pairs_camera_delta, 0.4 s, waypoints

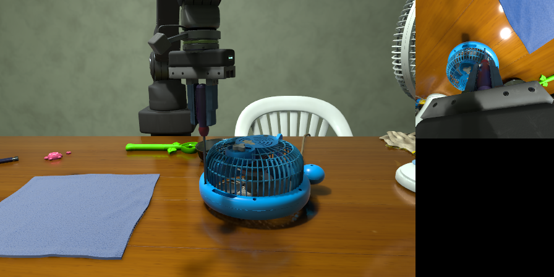R -8 -38 548, 3 97 26, -87 -10 47, 23. Camera 297, -2 -96 -27

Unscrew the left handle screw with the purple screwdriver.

position x=+1 y=+2 z=-2 rotation rx=+0.0 ry=-31.0 rz=-8.4 grip=-10
